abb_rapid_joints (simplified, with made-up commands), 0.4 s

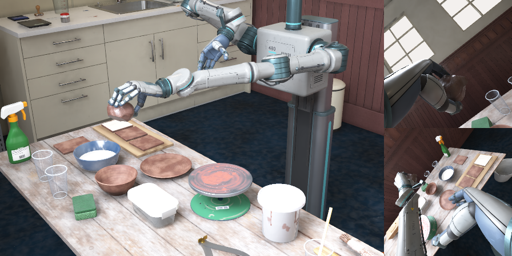R joints 138 49 74 133 56 84 -23, 479 -25 343, 57 69 -44, 45 -71 -54, 93, tips 15 -10 122, 21 103 119, 4 105 123, -13 105 119, -28 101 98. L joints 95 -3 75 25 -150 -16 86, 874 -29 289, 73 -18 -66, -64 15 -75, 68, tips 17 -3 123, 22 -85 123, 4 -86 123, -13 -79 119, -27 -78 107. Torso joints 713. Camera 1661 1198 840, -61 -69 -40, -74 67 -3
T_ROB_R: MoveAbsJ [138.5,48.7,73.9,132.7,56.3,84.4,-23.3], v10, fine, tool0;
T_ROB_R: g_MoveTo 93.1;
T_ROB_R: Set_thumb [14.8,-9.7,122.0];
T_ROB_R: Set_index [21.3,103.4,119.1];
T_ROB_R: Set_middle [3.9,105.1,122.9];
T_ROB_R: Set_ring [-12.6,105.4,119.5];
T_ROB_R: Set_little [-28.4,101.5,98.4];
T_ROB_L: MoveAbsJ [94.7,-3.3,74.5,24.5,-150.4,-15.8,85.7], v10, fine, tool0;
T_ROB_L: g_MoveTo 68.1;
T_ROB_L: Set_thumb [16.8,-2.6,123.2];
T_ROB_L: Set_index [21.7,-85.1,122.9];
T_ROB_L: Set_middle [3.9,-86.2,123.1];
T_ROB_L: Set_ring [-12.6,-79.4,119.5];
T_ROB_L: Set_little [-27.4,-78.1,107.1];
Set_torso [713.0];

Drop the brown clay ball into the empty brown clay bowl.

T_ROB_R: MoveAbsJ [138.5,48.8,74.0,132.9,56.3,84.4,-23.2], v10, fine, tool0;
T_ROB_L: MoveAbsJ [94.6,-2.8,75.4,25.3,-153.6,-16.1,88.2], v10, fine, tool0;
T_ROB_L: g_MoveTo 53.2;
T_ROB_L: Set_thumb [15.4,-21.8,121.1];
T_ROB_L: Set_index [21.1,-71.4,122.8];
T_ROB_L: Set_middle [4.4,-79.8,122.3];
T_ROB_L: Set_ring [-12.9,-76.6,119.8];
T_ROB_L: Set_little [-27.5,-77.1,107.1];
